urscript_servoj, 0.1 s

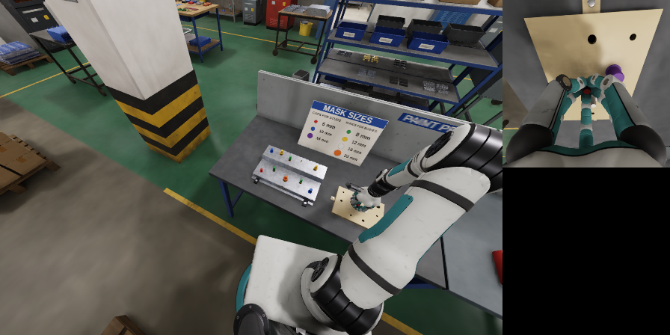R joints 30 41 110 0 29 42, 487 -245 48, 0 0 -100, 31 -95 0, 9, tips 0 -11 147, 12 -4 147, 8 10 147, -8 10 146, -11 -4 147. Torso joints 789. Base. Camera 14 202 866, 57 14 -81, 24 -97 0
servoj([0.5233, 0.7188, 1.9188, 0.0023, 0.5034, 0.7281])
rq_move(241)
set_thumb([0.000, -0.011, 0.147])
set_index([0.012, -0.004, 0.147])
set_middle([0.008, 0.010, 0.147])
set_ring([-0.008, 0.010, 0.146])
set_little([-0.011, -0.004, 0.147])
set_torso([0.789])
set_base([0.000, 0.000, 0.0000])

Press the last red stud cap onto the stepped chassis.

servoj([0.5102, 0.6040, 1.9902, -0.0026, 0.4859, 0.7455])
rq_move(255)
set_thumb([0.000, -0.006, 0.144])
set_index([0.003, -0.001, 0.142])
set_middle([0.002, 0.003, 0.143])
set_ring([-0.003, 0.005, 0.142])
set_little([-0.001, -0.001, 0.142])
